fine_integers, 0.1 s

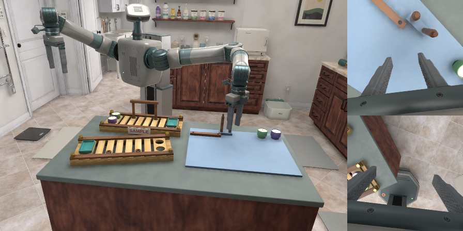R 602 1 318, 0 0 -100, 0 -100 0, 128. L 165 811 105, 1 -1 -100, -100 9 -1, 58. Base. Camera 1192 1304 636, -70 -59 -40, -66 75 2
60242,146,31780,31403,-8,-33,12800,16467,81064,10488,21187,-23185,133,5833,0,0,0

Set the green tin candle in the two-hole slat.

60263,156,31777,31388,-8,-17,12800,9846,84918,10055,22055,-22309,5,5833,0,2,-4
